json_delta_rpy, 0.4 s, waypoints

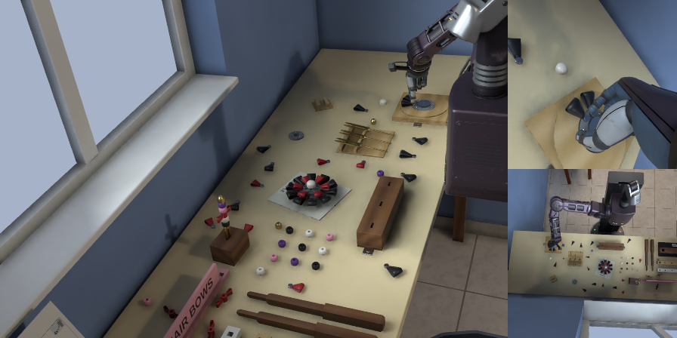R 313 -556 56, -4 13 -99, 30 -95 -13, 18, tips 13 18 105, 13 61 106, 5 37 62, -8 34 55, -18 33 50. Base. Camera -41 1184 1021, 39 -73 -55, -91 -39 -13

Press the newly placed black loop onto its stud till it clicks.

{"arm": {"position": {"x": -8.5, "y": 1.8, "z": -19.7}, "rotation": {"roll": 2.8, "pitch": 1.2, "yaw": 0.0}, "grip": 0.21, "thumb": {"thumb_x": -0.1, "thumb_y": 0.1, "thumb_z": 0.0}, "index": {"index_x": 0.1, "index_y": -0.8, "index_z": 0.0}, "middle": {"middle_x": -0.4, "middle_y": 0.0, "middle_z": -0.3}, "ring": {"ring_x": 0.0, "ring_y": 0.0, "ring_z": -0.6}, "little": {"little_x": 0.1, "little_y": 0.0, "little_z": 0.1}}}
